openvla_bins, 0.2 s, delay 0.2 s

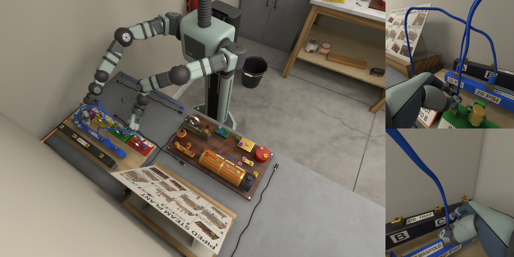R -559 -12 1052, 16 97 17, -98 17 -5, 10, tips 12 23 104, 13 55 106, 6 37 62, -8 34 56. L -361 18 1072, -73 54 42, -31 -81 50, 0, tips 18 -30 105, 15 -44 106, 5 -37 53, -9 -36 47. Base. Camera 994, -5 -51 -86

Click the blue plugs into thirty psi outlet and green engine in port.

129 126 127 128 128 128 33 128 128 128 128 128 128 128 128 128 128 128 128 127 127 123 128 128 128 0 128 128 128 128 128 128 128 128 128 128 128 128 128 128 128
